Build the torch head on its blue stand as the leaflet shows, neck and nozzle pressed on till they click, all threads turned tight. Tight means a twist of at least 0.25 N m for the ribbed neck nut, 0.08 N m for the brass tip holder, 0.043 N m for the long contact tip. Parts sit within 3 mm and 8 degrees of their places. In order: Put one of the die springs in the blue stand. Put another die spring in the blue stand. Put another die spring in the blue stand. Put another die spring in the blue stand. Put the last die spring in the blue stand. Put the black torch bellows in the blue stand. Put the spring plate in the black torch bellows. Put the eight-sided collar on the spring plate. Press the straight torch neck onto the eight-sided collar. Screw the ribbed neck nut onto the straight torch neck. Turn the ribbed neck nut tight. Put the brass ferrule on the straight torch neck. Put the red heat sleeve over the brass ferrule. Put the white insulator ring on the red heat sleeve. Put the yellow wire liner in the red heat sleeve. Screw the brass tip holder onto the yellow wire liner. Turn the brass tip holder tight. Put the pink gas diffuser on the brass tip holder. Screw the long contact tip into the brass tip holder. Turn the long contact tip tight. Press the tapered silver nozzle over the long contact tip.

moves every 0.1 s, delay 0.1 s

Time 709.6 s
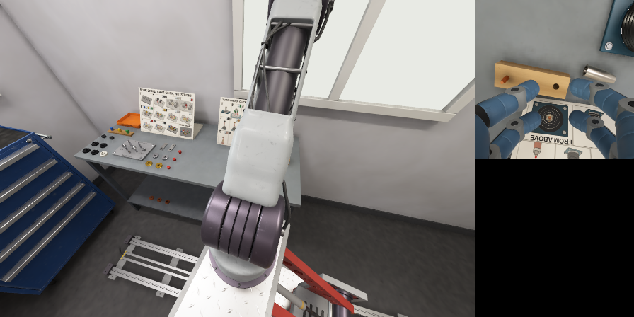C546 R552641414499600500400499505029t518478647i518523647m482522647r482477647e531504358

R542528512500495500500
R537526510500496500500
R526525507501497499500
R515521504
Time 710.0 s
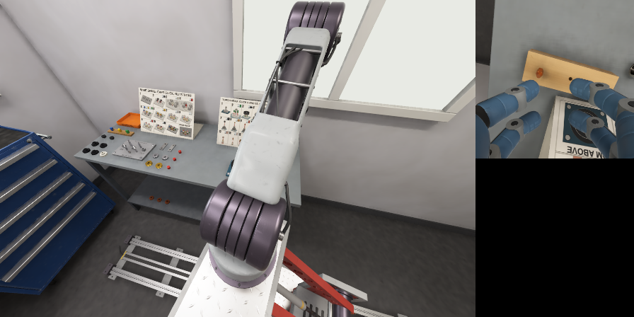C546 R569653419499600500400499498029t518478647i518523647m482522647r482477647e543518364

R506512502
R502504501500500500500
hold
hold
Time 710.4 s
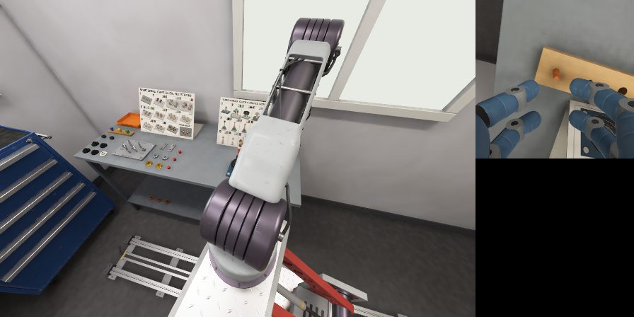C546 R573659420500600500400500496029t518478647i518523647m482522647r482477647e546523366

R498503499500495500500t501502500i500498500m500498500r500502500
R497507499500491500500t501505500i500495500m500494500r500505500
R497512499500490500500t500505500
R498514500500492499500t500505500i500495500m500494500r500505500
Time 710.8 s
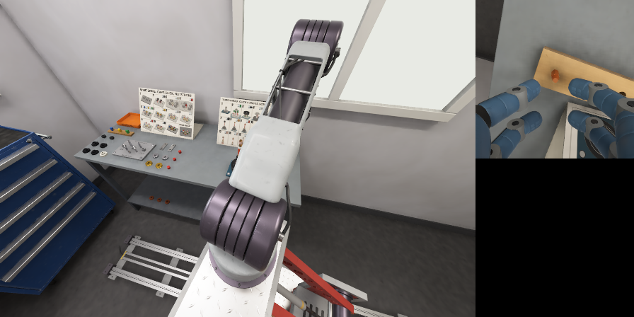C546 R573660420499600500401499490024t519480647i518521647m482520647r482479647e546524366

R498514500500495499500t500505500i500495500m500494500r500505500
R499512500t500505500i500495500m500494500r500505500
R499510500500499500500t500505500i500495500m500494500r500505500
R500507500t500505500i500495500m500494500r500505500
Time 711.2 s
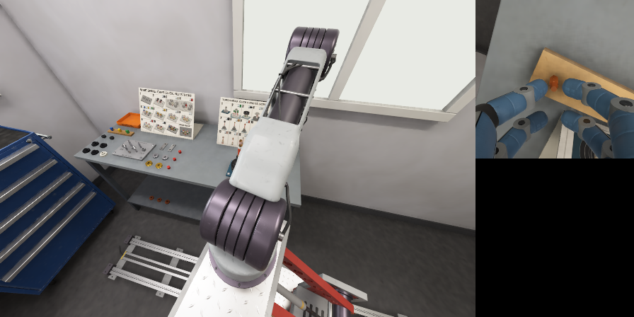C546 R572666420500600500402500482012t519487647i518515647m482513647r482485647e546527368

R500504500500501500500t500505500i500495500m500494500r500505500
R500502500t500500499i500499500m500494500r500505500
Rt500499500r500505500
Rt500503499i500497499m500498499r500502499
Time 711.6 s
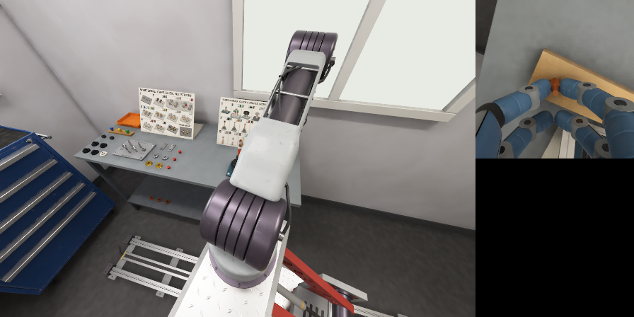C546 R572668420500600500402500482006t519490647i518512647m482506647r482491647e546529369

R500501500t500509497i500490496m500491495r500508496
Rt500514494i500483492m500484491r500515492
Rt500515493i500478490m500480489r500519490
Ri500479490
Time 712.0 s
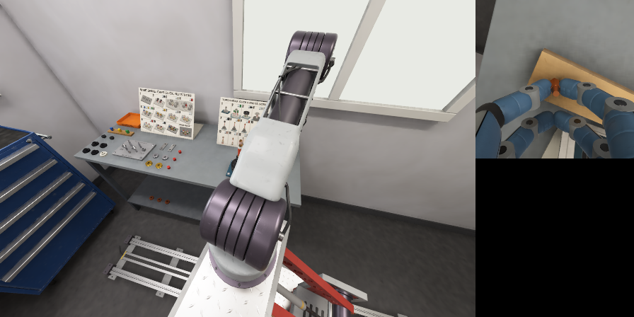C546 R572668420500600500402500482004t519491647i518511647m482504646r482493646e546529369

Rm500482490
hold
R500499500
R500491500
R498482499
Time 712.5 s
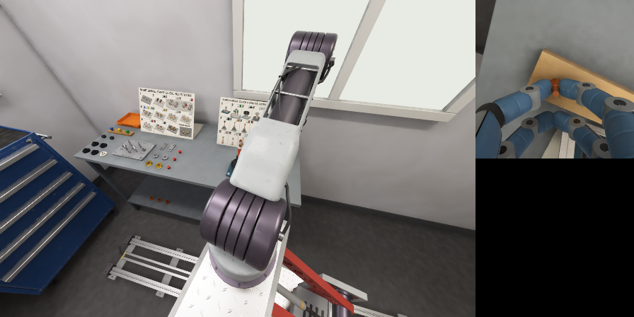C546 R572668420500600500402500482003t519491646i518511647m482504646r482493646e546529369

R489472496500496500500
R477466493500491500500
R466464490500486500500
R459466488500483501500
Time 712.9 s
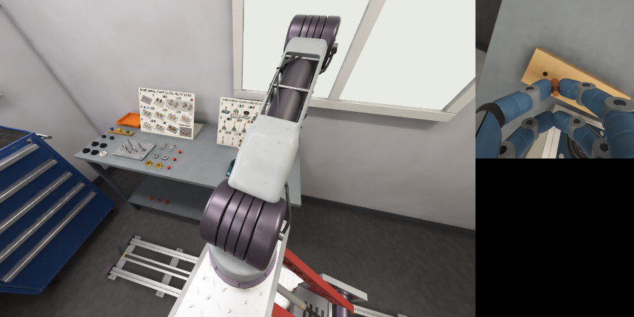C546 R567657418500600500403500476003t519491646i518511647m482504646r482493646e542520365

R455468487500480501500
R455468487500478500500
R456468487500476500500
R456468486499475500500
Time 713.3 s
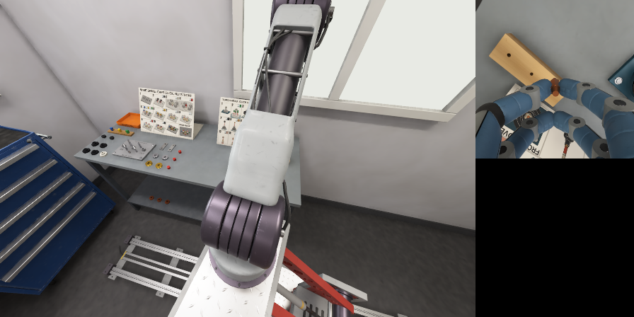C546 R549643413500600501413500450003t519491646i518511647m482504646r482493646e530504359

R456469486499475500500
R455469487499476500500
R455469487500476501500
R455468487500476501500
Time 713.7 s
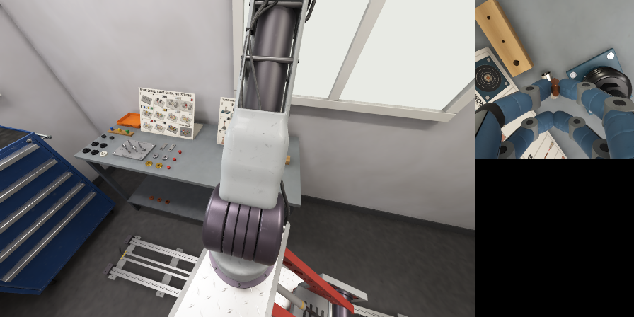C546 R531630408500600500436500423003t519491646i518511646m482504646r482493646e518492350

R456468487500478500500
R457469487499480500500
R460473487499483500500
R465479490500487501500
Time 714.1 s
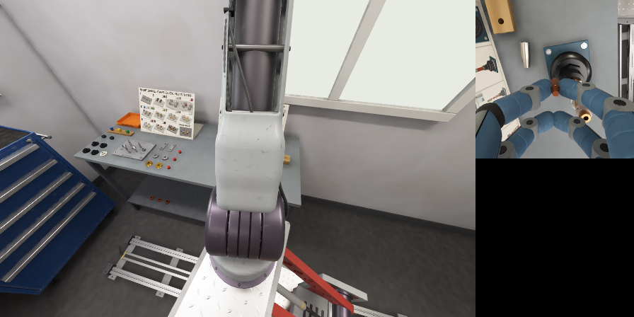C546 R512617403500600500464501407003t519491646i518511646m482504646r482493646e507483339

R474492493500491501500
R484502495499494501500
R492505498
R497502499500499500500
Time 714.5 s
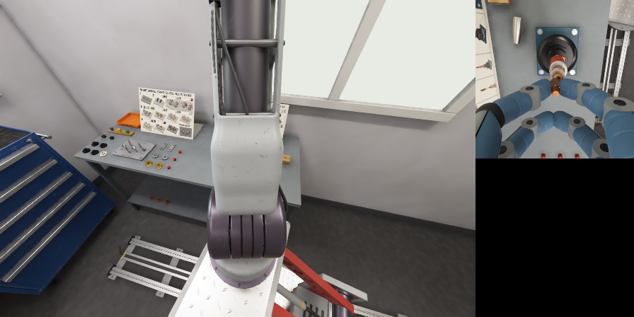C546 R501612399500600500479500402003t519491646i518511646m482504646r482493646e502480334

hold
R501500500
hold
hold
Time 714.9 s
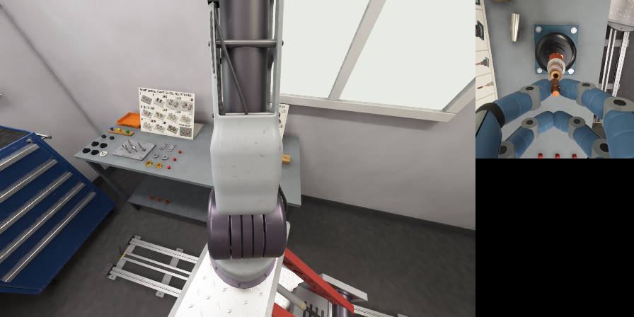C546 R500613399500600500480500402003t519491646i518511646m482504646r482493646e502480334

R500501500
R500504499
R500506499
R500506499
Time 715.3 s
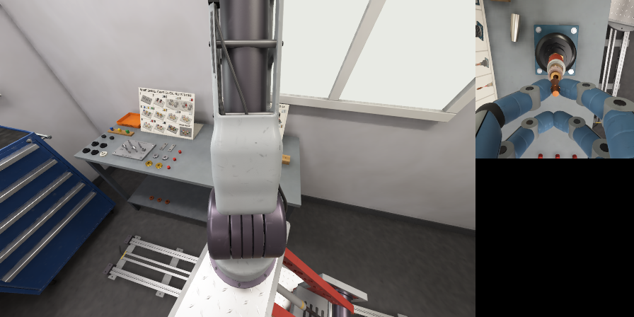C546 R500614399500600500480500402003t519491646i518511646m482504646r482493646e502480335

R500505500
R500505500
R500505500
R500505500
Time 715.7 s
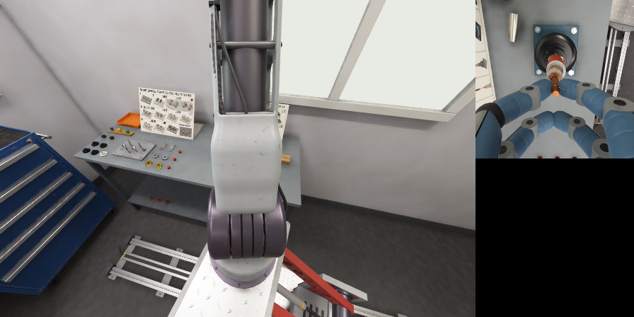C546 R500616399500600500480500402003t519491646i518511646m482504646r482493646e502481336

R500504500
R500503500
R500499500
hold
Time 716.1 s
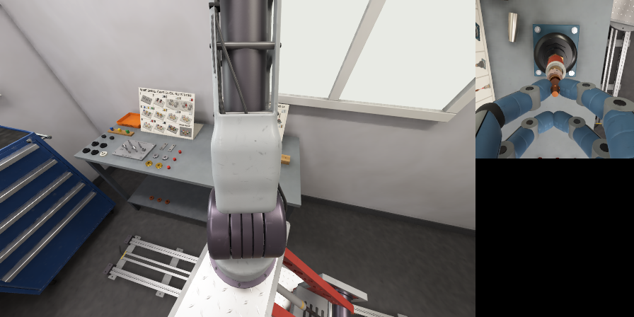C546 R500617399500600500480500402003t518491647i518511646m482504646r482493646e501482337

hold
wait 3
R501500501500505500500
R501500502500511500500
R502500503500520500500
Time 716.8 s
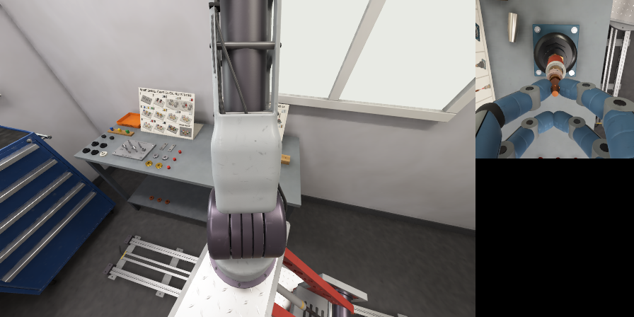C546 R500617399500600500475500403003t518491646i518511646m482504646r482493646e502482337

R503500504500530500500
R504500506500544500500
R507500507500555500500
R509500506500560501500
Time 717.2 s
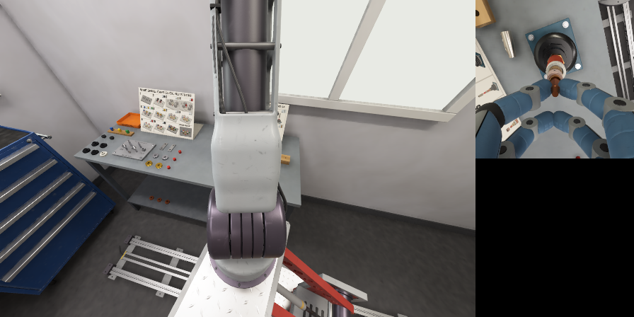C546 R501617401500600500439500421003t518491646i518511646m482504646r482493646e502482338

R510500504500561501500
R510500501500561501500
R510500499499561500500
R510500497499561500500
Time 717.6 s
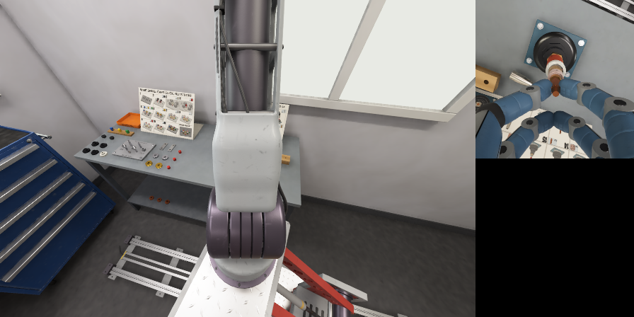C546 R505617402499600500400499497003t518492646i518511647m482504646r482493646e504483339

R509500496500560500500
R508500494500560500500
R507500492500561501500
R505500491500561501500
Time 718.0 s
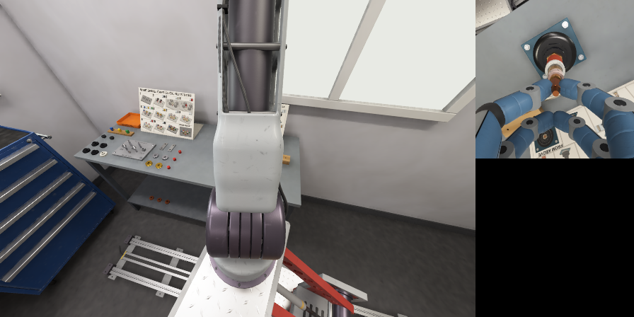C546 R508617401500600500434500575003t519492646i518511647m482504646r482493646e505482338

R502500490500561500500
R500500490499561500500
R498500490500561501500
R496500491500561501500
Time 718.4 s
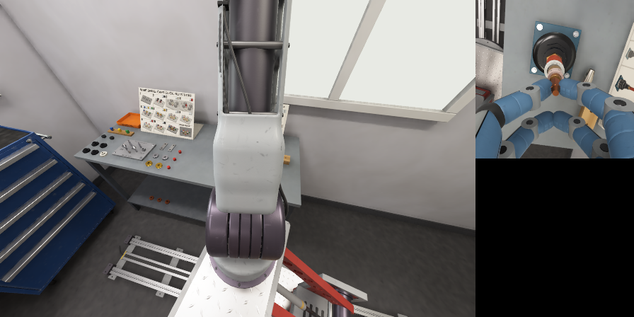C546 R509617397500600500516500599003t519492646i518511647m482504646r482493646e506481336

R494500492500561501500
R493500494499561500500
R491500496499561500500
R491500498500561501500
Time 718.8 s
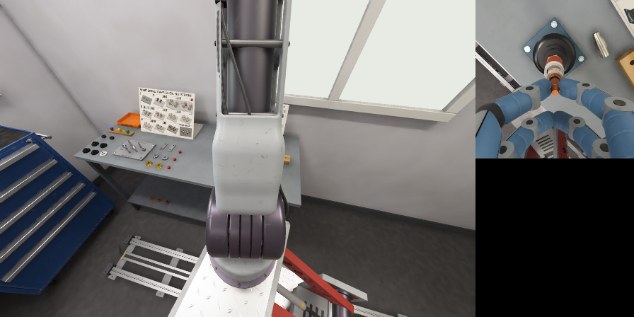C546 R507617393500600500586500550003t519491647i518510646m482504646r482493646e505480334

R490500500500561501500
R490500502500561501500
R491500504499561500500
R492500506499561500500
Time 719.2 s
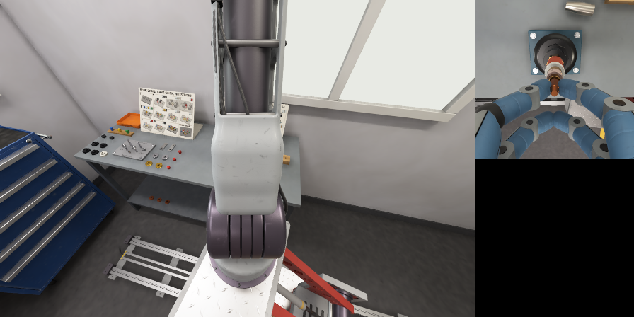C546 R503617393500600500594501466003t518491647i518510646m482504646r482493646e503480334

R494500508500559501500
R496500507500551501500
R498500506500539500500
R499500504500522500500
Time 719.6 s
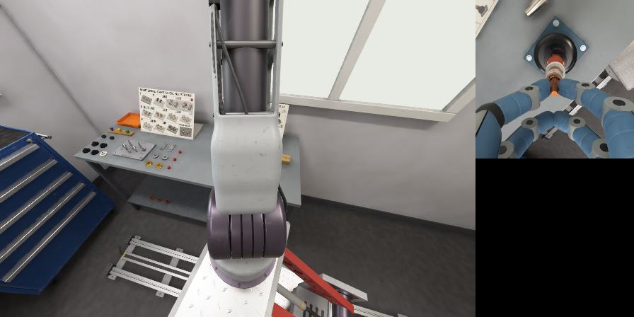C546 R500617396499600500532500405003t518491647i518510646m482504646r482493646e501481336

hold
hold
hold
Rt500508497i500490496m500491496r500509496
R500500500500499500500t499500500i500499500m500499500r500501500
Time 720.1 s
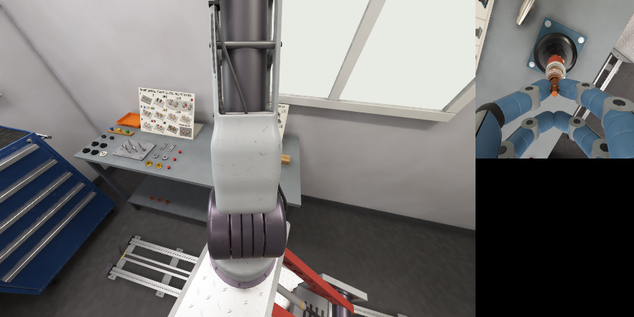C546 R500617397500600500520500402004t518491647i518510647m482504646r482493646e501481336

R500500500500498500500t500499500i500501500m500501500r500499500
R500500500500498500500
R501500499500497500500t500499499i500500499m500500499r500500499
R501500498500493500500i500500499m500501500r500499500
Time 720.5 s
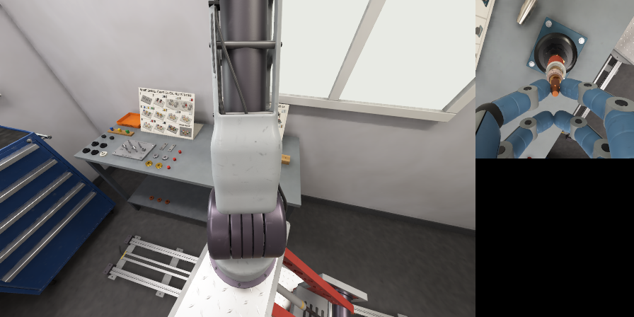C546 R500617397500600500523500403008t518489647i518513647m482506646r482491646e502481336

R501500497500480500500t500495500i500504500m500505500r500496500
R502500495500466500500t500495500m500508500r500495500
R504500493500453499500t500497500m500508500
R506501493501446499500i500501500r500497500
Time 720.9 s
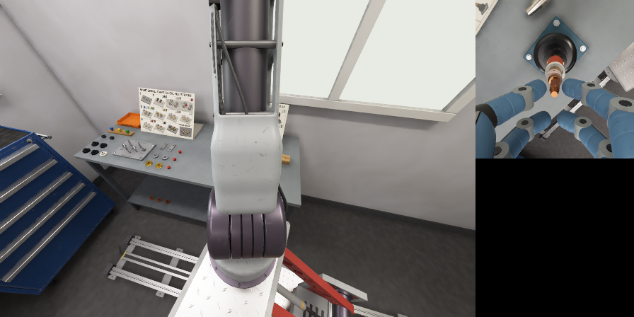C546 R501617395499600500555500416015t518484647i518516647m482511646r482487646e502481335

R507501494501442500500t500501500i500499500
R508500495500441500500
R509500498500441499500
R510500500500442499500
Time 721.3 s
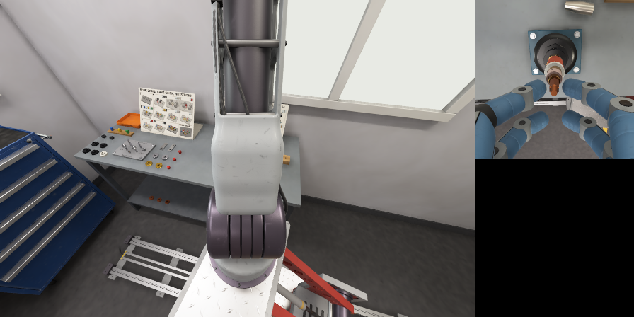C546 R504617393499600500599501485014t518485647i518515647m482515646r482485646e503480334

R510500502500442499500
R509500504500441500500
R508500505500441500500
R507500506500441499500
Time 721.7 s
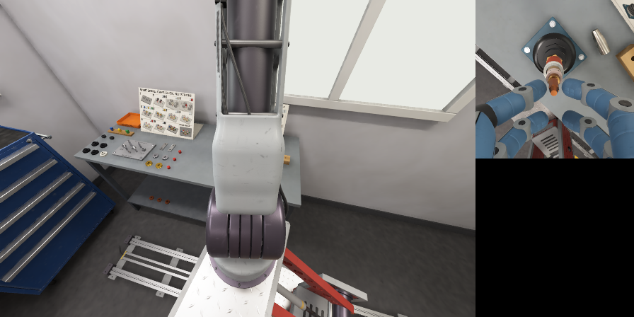C546 R508617394499600500577501564014t518485647i518515647m482515646r482485646e505480334

R505500508501441499500
R503500510501441500500
R501500510500441500500
R499500509500441499500
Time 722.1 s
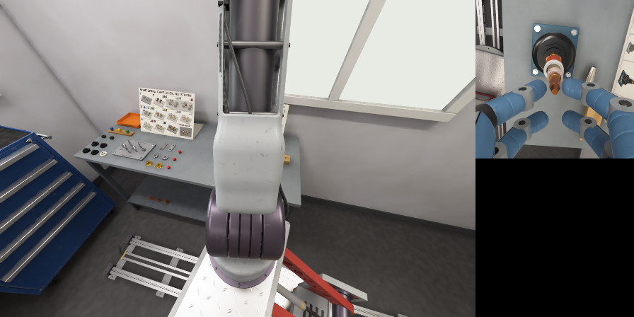C546 R510617397499600500502500600014t518485647i518515647m482515646r482485646e506481336

R497500509500442499500
R495500508500442500500
R493500507500441500500
R492499506501441500500
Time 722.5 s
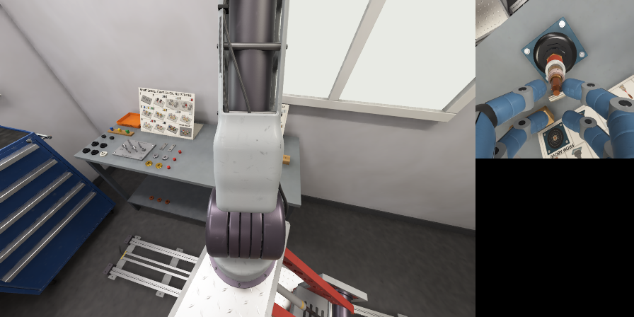C546 R508618401499600500427500568014t518485647i518515647m482515646r482485646e506483339

R491500504501441499500
R491500502501442499500
R491500500500442499500
R491500498500443500500
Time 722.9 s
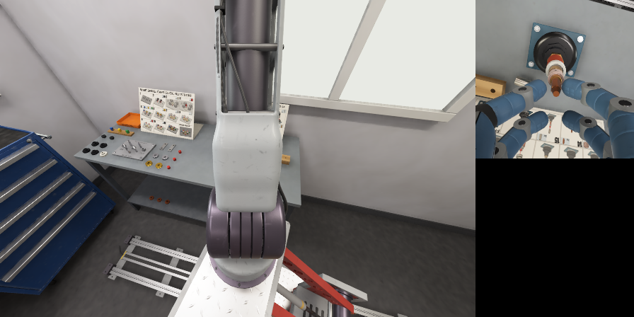C546 R504617402500600500401500490014t518485647i518515647m482515646r482485646e504483339

R492500497500451500500
R495500497500462500500
R497500498500478500500
R499500499
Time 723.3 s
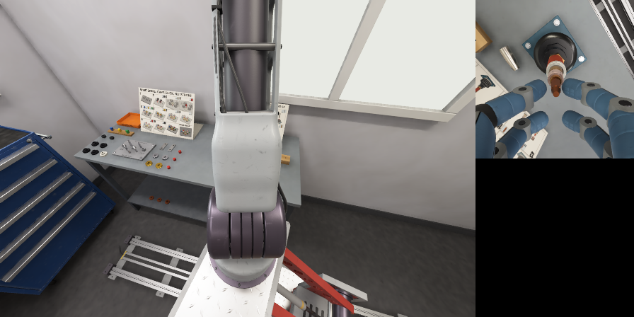C546 R502617401500600500427500432014t518485647i518515647m482515646r482485646e502483339

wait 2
Rt500503500i500496500m500497500r500503500
R500500500500501500500t500505500i500495500m500495500r500504500
R499500500t500505500i500494500
R499500500500502500500t500505500i500499499m500495500r500504500
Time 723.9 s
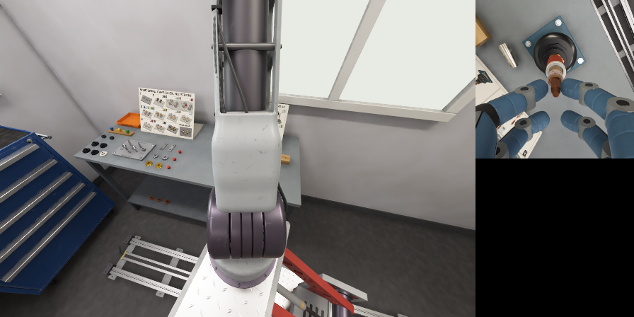C546 R502617401499600500428500430009t518488647i518513647m482513646r482487646e502483339

Rt501500500i500500499m500495500r500504500
R500500500500502500500m500495500r500504500
R500500500500503500500t500500499m500496500r500504500
R501500500500505500500t500501499m500499500r500502500
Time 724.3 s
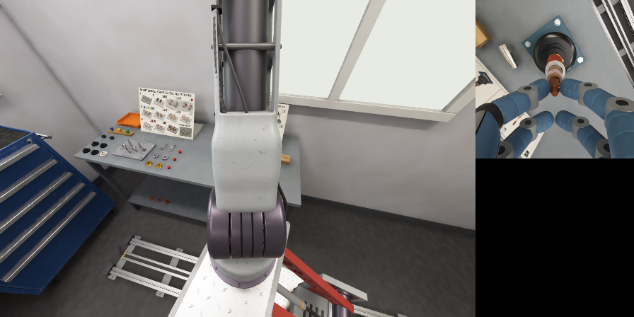C546 R501617401499600500426500432008t519489647i518512647m482507647r482492646e502483339

R502500501500510500500t500507497i500492497m500493496r500507497
R502500502500516500500t500512495i500485494m500486492r500514493
R503500502500526500500t500514494i500480491m500481490r500518490
R505500502500536500500i500481491
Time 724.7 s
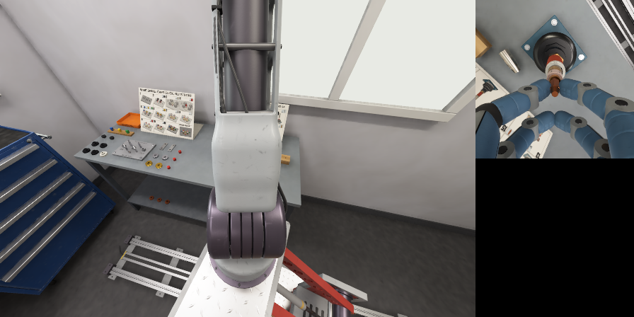C546 R502617402500600500418500443004t519490646i518511646m482505646r482493646e502483339

R507500502500547500500
R509500501500554501500
R510500499500557501500
R509500498499557501500
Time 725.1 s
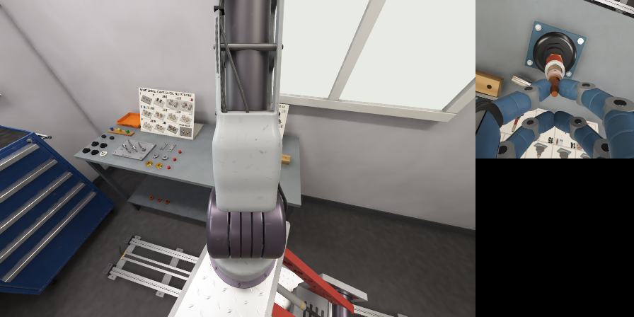C546 R505617402500600500400500504003t519491646i518510646m482504646r482494646e504483339

R508500496499557500500
R507500494500557500500
R506500493500557500500
R504500492500557501500
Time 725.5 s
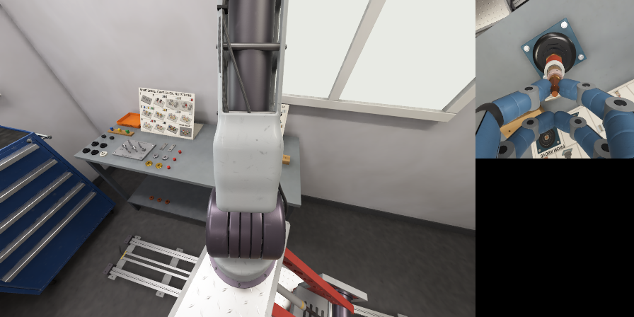C546 R508618401500600500435500576003t519491646i518510646m482504646r482494646e505483338

R502500491500557501500
R501500491500557501500
R499500491499558500500
R497500492499558500500
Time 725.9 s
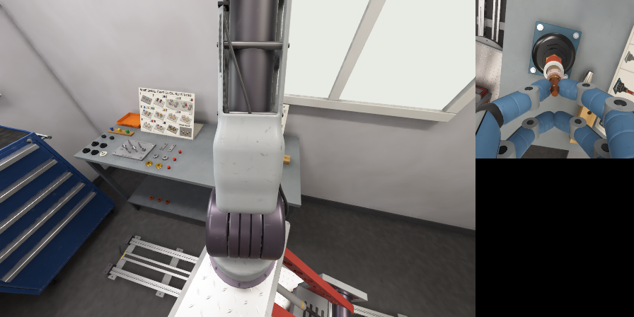C546 R509618397499600501512500599003t519491646i518510646m482504646r482494646e506481336

R495500493500557501500
R494500494500557501500
R493500495500557500500
R492500497499557500500
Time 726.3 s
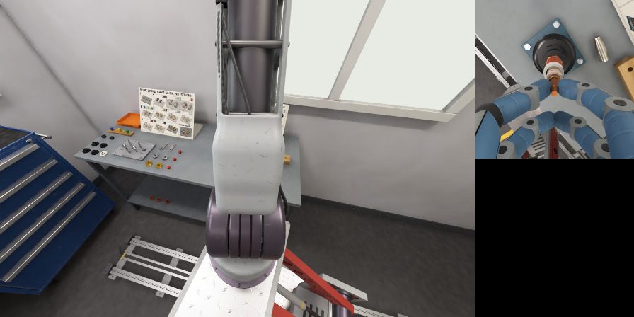C546 R507618394499600500581500558003t519490646i518510646m482504646r482494646e505480335

R491500498500558501500
R491500500500558501500
R491500502500557500500
R492500504499557500500
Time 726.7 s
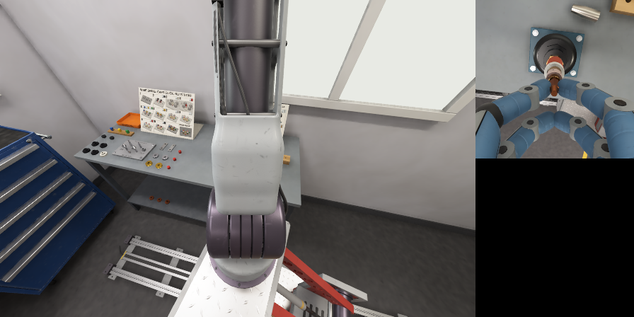C546 R503618393499600501598501479003t519490646i518510646m482504646r482494646e503480334

R493500506499558501500
R494500507500556501500
R496500506500548500500
R498500506500538500500
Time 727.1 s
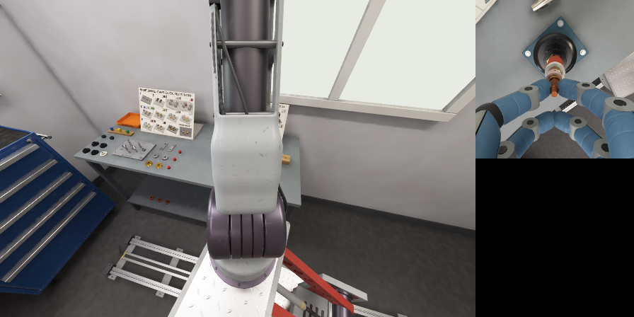C546 R500618395499600500551500414003t518490646i518510646m482504646r482494646e502481335

R499500504500522500500
R500500501
R500500500500501500500
hold
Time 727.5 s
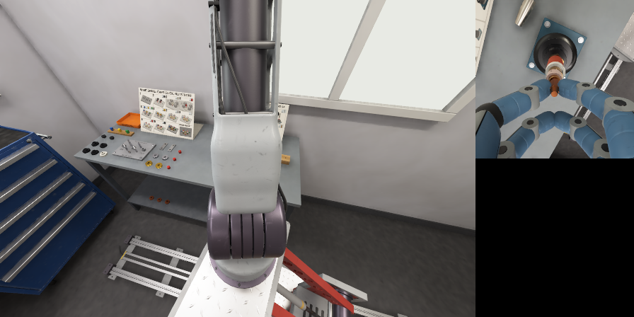C546 R500618397500600500518500402003t519490646i518510646m482504646r482494646e501481336

Rt500511495i500487494m500487493r500513493
Rt500504498i500495498m500495498r500505498
R500500500500499500500t500499500i500501500m500501500r500499500
R500500499500498500500
R500500499500498500500t500499500
R500500499500497500500t500499500i500501500m500501500r500499500
